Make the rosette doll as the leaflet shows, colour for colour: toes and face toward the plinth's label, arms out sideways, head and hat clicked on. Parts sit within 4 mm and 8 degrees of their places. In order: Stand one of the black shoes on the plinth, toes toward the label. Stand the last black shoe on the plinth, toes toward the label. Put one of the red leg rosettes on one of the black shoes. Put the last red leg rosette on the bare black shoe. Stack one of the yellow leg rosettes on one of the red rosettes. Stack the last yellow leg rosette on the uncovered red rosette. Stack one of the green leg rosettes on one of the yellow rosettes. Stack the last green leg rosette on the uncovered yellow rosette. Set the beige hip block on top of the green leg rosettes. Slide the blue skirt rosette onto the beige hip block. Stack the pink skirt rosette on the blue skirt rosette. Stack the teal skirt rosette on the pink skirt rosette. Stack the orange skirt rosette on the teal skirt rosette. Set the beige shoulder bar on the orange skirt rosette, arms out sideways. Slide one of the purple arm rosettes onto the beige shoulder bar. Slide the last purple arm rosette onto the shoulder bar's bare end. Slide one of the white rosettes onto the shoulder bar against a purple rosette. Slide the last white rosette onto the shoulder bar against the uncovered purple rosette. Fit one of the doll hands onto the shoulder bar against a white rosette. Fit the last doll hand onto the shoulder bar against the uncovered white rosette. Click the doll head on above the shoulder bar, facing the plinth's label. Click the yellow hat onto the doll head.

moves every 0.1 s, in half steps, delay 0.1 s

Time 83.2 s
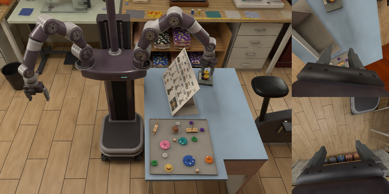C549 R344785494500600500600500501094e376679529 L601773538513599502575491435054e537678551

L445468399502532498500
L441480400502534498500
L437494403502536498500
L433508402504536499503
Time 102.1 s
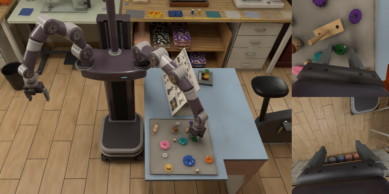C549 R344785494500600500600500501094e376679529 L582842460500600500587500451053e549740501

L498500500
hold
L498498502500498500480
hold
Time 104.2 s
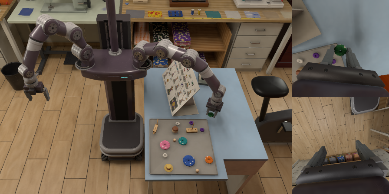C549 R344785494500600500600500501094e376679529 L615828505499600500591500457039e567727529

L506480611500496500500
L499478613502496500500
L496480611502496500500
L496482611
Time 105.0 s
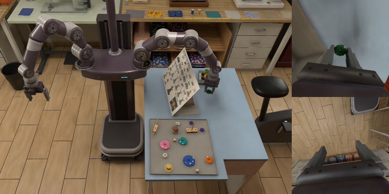C549 R344785494500600500600500501094e376679529 L617821551500600498593499462039e568714556

L508484611502496502500
L510484610502496500500
L512486608500496500500
L514488605
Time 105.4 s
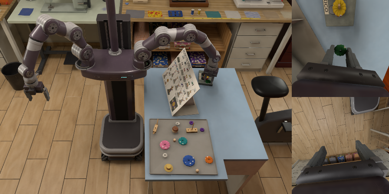C549 R344785494500600500600500501094e376679529 L619818574500600498594500465039e568714569

L512494589502498500500
L513498571502498500500
L508502547502498500500
L506504527
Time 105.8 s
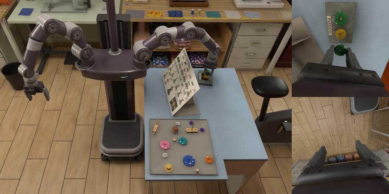C549 R344785494500600500600500501094e376679529 L621818589499600498594500466039e569718578

L502502512
hold
hold
hold
hold
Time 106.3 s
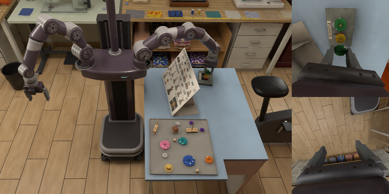C549 R344785494500600500600500501094e376679529 L622818591500600499594500466039e569718579

hold
L497500496
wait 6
L500502512
L503506526
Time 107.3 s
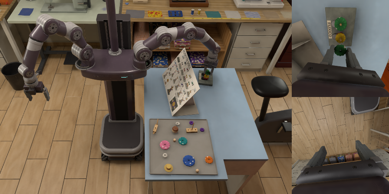C549 R344785494500600500600500501094e376679529 L622819591500600499594500466039e569719579

L504508530
L503508524
L500508512
L498510502
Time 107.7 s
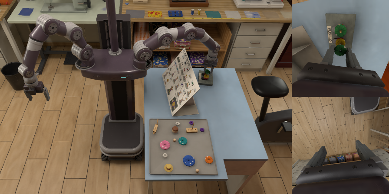C549 R344785494500600500600500501094e376679529 L623821596499600498594500466039e570722582

L498512498
L498514498
L500520500
L500528500
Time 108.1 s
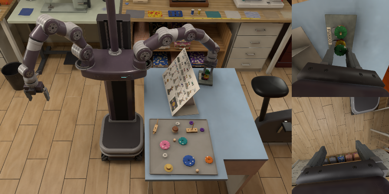C549 R344785494500600500600500501094e376679529 L623824596499600499594500466039e570725582

L498526500
L498518500502500498500
L498510498
hold
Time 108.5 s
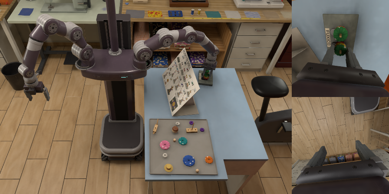C549 R344785494500600500600500501094e376679529 L623829596500600499594500466039e571728582

hold
hold
L498498500500500500515
L498498500500500500509
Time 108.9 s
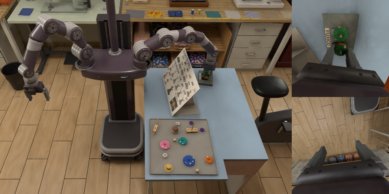C549 R344785494500600500600500501094e376679529 L623829596500600499594500466050e571728582

hold
hold
L500496500
L500484500
L497470496
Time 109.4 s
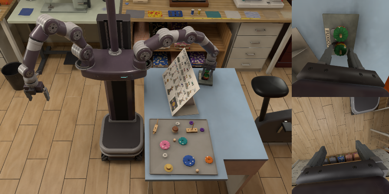C549 R344785494500600500600500501094e376679529 L623828596500600499594500466048e571727582

L495446485500496500500
L489432466500492500497
L482436434500486500500
L473454408498480502500
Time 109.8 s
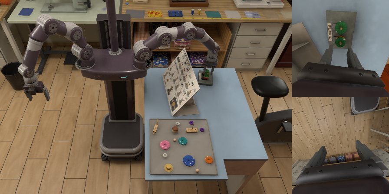C549 R344785494500600500600500501094e376679529 L621817589501600500596499472045e568716577

L472466392498476502500
L471472388498476502500
L475470387500476500500
L477466390498476500496
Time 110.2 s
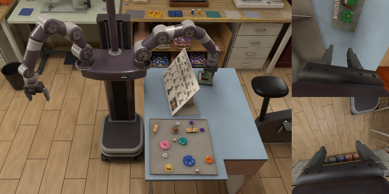C549 R344785494500600500600500501094e376679529 L616810567501600500599499489045e564706565

L482458393498478500500
L485452395498478502500
L490446394498478500500
L493444395498478500497
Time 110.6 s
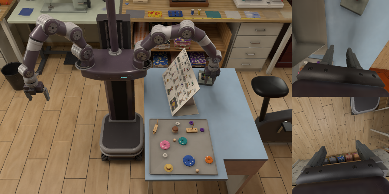C549 R344785494500600500600500501094e376679529 L613801545501600500600499505041e560699553

L494442399498480500500
L491442398498480500500
L483452395498478500500
L474466395498476500497
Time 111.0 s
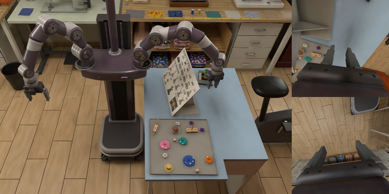C549 R344785494500600500600500501094e376679529 L611790524502600500598499520038e555695542

L462486394498476500500
L450504398498476500500
L440524406498478500500
L433540414498478502497
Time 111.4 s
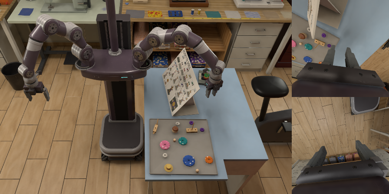C549 R344785494500600500600500501094e376679529 L602790503502600500593498536035e551695532

L429552423498480502500
L428556429498480502500
L431560431498482502500
L437562433498484502500
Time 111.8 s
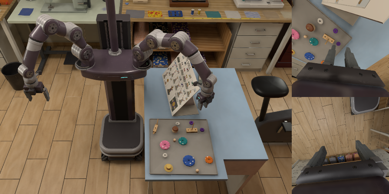C549 R344785494500600500600500501094e376679529 L588802487500600500587499549032e547700521

L452558445498488500500
L466550456
L480538471498498500500
L489524484
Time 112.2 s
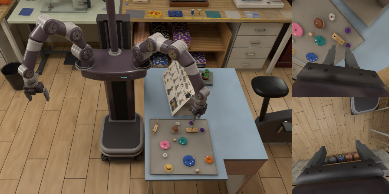C549 R344785494500600500600500501094e376679529 L581813477500600500584500554032e546707514

L495512495
L498502500500500500500
hold
hold
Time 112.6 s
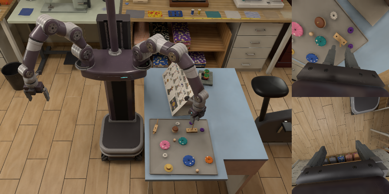C549 R344785494500600500600500501094e376679529 L580814476500600500584500554032e546709513

hold
hold
hold
L501498504
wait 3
L498510502500500500489
